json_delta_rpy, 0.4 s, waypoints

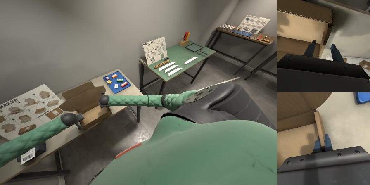R 695 -77 42, 46 0 -89, 0 -100 0, 9. L 664 175 78, 43 -1 -90, 2 100 0, 50. Base. Camera 123 -44 844, 49 -38 -79, -60 -80 1

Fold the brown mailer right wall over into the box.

{"right": {"position": {"x": 0.3, "y": 0.3, "z": -1.6}, "rotation": {"roll": -0.1, "pitch": 0.0, "yaw": 0.1}, "grip": 0.00}, "left": {"position": {"x": 0.5, "y": -1.4, "z": -0.6}}}
